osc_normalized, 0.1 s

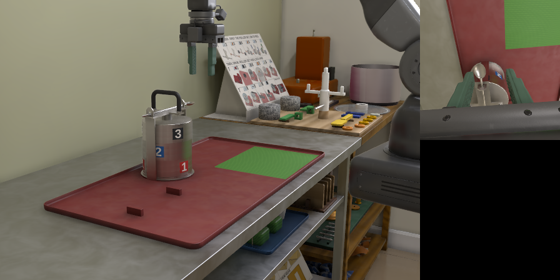R 632 58 256, 0 0 -100, -98 -18 0, 46. Base. Camera -274 1073 406, 63 -73 -24, -76 -65 0

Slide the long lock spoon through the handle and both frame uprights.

[-0.012, -0.047, 0.039, 0.000, 0.000, 0.000, -0.09, 0.000, 0.000, 0.000]
